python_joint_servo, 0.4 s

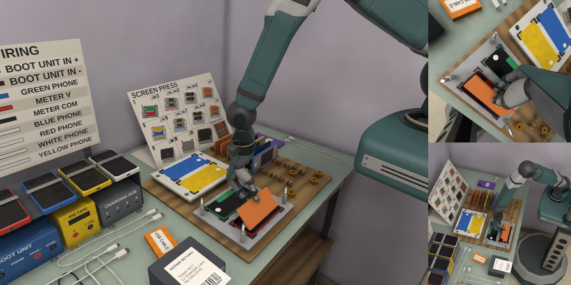R joints -39 47 114 25 29, 335 264 76, -66 -16 -74, 73 10 -67, 2, tips 15 38 124, 24 55 125, 7 55 125. Torso joints 742. Base. Camera -70 735 563, 69 -56 -46, -63 -77 1
arm.servo_j([-0.687, 0.823, 1.982, 0.443, 0.506])
arm.gripper.move(0.002)
arm.move_thumb(0.015, 0.038, 0.124)
arm.move_index(0.024, 0.055, 0.125)
arm.move_middle(0.007, 0.055, 0.125)
torso.move(0.742)
base.move(0.000, 0.000, 0.000)

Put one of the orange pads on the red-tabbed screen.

arm.gripper.move(0.029)
arm.move_thumb(0.015, 0.024, 0.124)
arm.move_index(0.024, 0.068, 0.125)
arm.move_middle(0.006, 0.069, 0.125)
base.move(0.000, 0.000, 0.001)
